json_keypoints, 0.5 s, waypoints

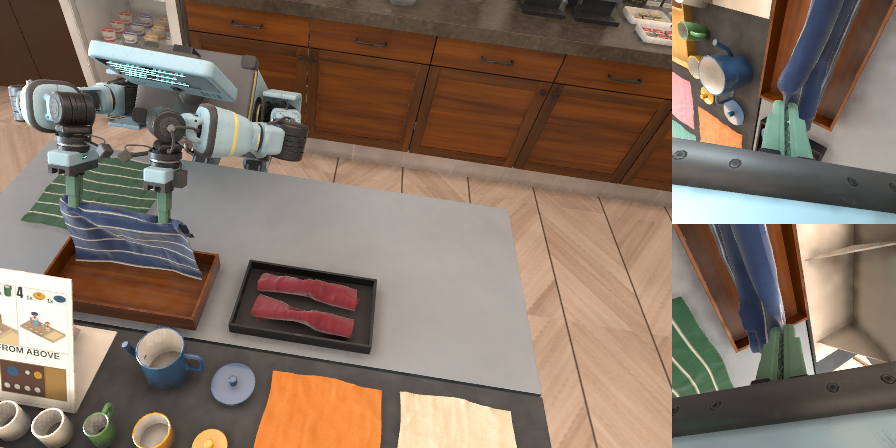R 666 -113 222, 49 0 -87, 87 0 49, 2. L 671 97 221, 48 1 -88, -88 0 -48, 2. Base. Camera 1355 506 1010, -69 -2 -73, -12 99 9
{"right": {"points": [606.5, -112.3, 326.2, 656.1, -112.7, 216.4, 675.5, -112.8, 227.4]}, "left": {"points": [613.4, 96.2, 325.8, 661.5, 96.8, 215.3, 681.0, 96.8, 226.0]}, "base": [0.0, 0.0, 0.000]}

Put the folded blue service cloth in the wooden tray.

{"right": {"points": [734.0, -112.3, 212.1, 780.4, -112.9, 100.9, 798.1, -112.9, 110.1]}, "left": {"points": [739.0, 96.0, 211.4, 783.8, 96.7, 99.7, 801.7, 96.7, 108.6]}, "base": [-0.1, 0.2, 0.000]}
